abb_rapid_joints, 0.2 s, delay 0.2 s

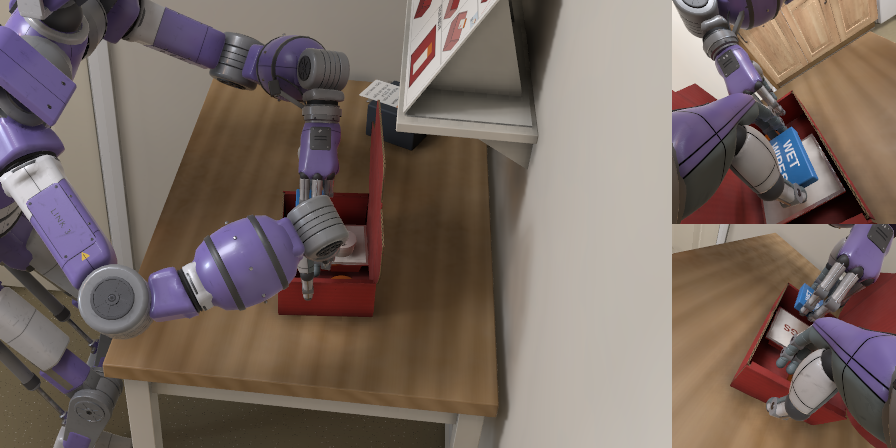R joints 76 39 -37 89 87 -89 -58, 511 -158 854, 0 0 -100, -3 100 0, 40, tips 15 19 124, 24 74 125, 6 74 125, -10 40 66. L joints 83 24 -47 98 -105 83 153, 494 -7 895, 0 0 -100, -10 99 0, 70, tips 15 -5 124, 24 -90 125, 7 -90 125, -10 -42 56. Torso joints 379. Base. Camera 612 -1300 1892, -4 78 -63, 99 9 4
T_ROB_R: MoveAbsJ [75.5,38.8,-36.6,89.3,87.0,-89.1,-58.4], vmax, fine, tool0;
T_ROB_R: g_MoveTo 39.9;
T_ROB_R: Set_thumb [15.0,19.4,124.1];
T_ROB_R: Set_index [23.7,74.3,125.5];
T_ROB_R: Set_middle [6.3,74.3,125.0];
T_ROB_R: Set_ring [-9.8,40.4,66.4];
T_ROB_L: MoveAbsJ [83.0,23.8,-47.4,98.4,-105.4,83.3,152.9], vmax, fine, tool0;
T_ROB_L: g_MoveTo 69.7;
T_ROB_L: Set_thumb [15.1,-5.2,124.4];
T_ROB_L: Set_index [23.6,-90.0,125.2];
T_ROB_L: Set_middle [6.5,-89.8,125.4];
T_ROB_L: Set_ring [-9.9,-42.3,56.3];
Set_torso [378.8];
Set_base [0.0,0.0,0.0];

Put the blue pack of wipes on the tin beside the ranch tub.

T_ROB_R: MoveAbsJ [74.0,38.6,-36.8,88.5,86.2,-87.7,-59.9], vmax, fine, tool0;
T_ROB_R: Set_thumb [15.2,19.1,124.2];
T_ROB_R: Set_index [23.7,74.5,125.5];
T_ROB_R: Set_middle [6.3,74.5,125.1];
T_ROB_R: Set_ring [-9.8,40.0,66.0];
T_ROB_L: MoveAbsJ [81.6,23.2,-48.4,97.7,-106.8,81.8,152.2], vmax, fine, tool0;
T_ROB_L: g_MoveTo 54.8;
T_ROB_L: Set_thumb [15.2,-17.2,124.3];
T_ROB_L: Set_index [23.4,-85.1,125.6];
T_ROB_L: Set_middle [6.1,-82.8,125.0];
T_ROB_L: Set_ring [-9.8,-41.5,56.8];
